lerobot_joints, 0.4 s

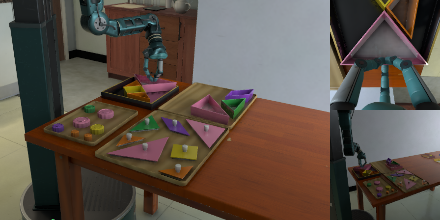R joints -35 -1 94 -42 -100 -91, 342 86 43, -6 -8 -100, -49 87 -4, 0, tips 0 -7 149, 6 3 151, -9 5 151. Torso joints 749. Base. Camera 285 -1364 530, 7 91 -40, 100 -6 4
{"j1.pos": -34.6, "j2.pos": -1.0, "j3.pos": 93.8, "j4.pos": -42.4, "j5.pos": -99.6, "j6.pos": -91.1, "grip.pos": 0, "thumb_x.pos": 0.0, "thumb_y.pos": -7.1, "thumb_z.pos": 149.4, "index_x.pos": 5.6, "index_y.pos": 3.3, "index_z.pos": 151.4, "middle_x.pos": -8.7, "middle_y.pos": 5.0, "middle_z.pos": 151.4, "t1.pos": 749.3, "forward.pos": 0.0, "left.pos": 0.0, "turn_left.pos": 0.0}

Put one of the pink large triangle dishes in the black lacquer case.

{"j1.pos": -34.7, "j2.pos": -1.1, "j3.pos": 95.0, "j4.pos": -42.6, "j5.pos": -100.6, "j6.pos": -92.0, "grip.pos": 29, "thumb_x.pos": 0.0, "thumb_y.pos": -29.0, "thumb_z.pos": 152.3, "index_x.pos": 27.1, "index_y.pos": 15.7, "index_z.pos": 152.2, "middle_x.pos": -27.2, "middle_y.pos": 15.7, "middle_z.pos": 152.4, "t1.pos": 749.3, "forward.pos": 0.0, "left.pos": 0.0, "turn_left.pos": 0.0}
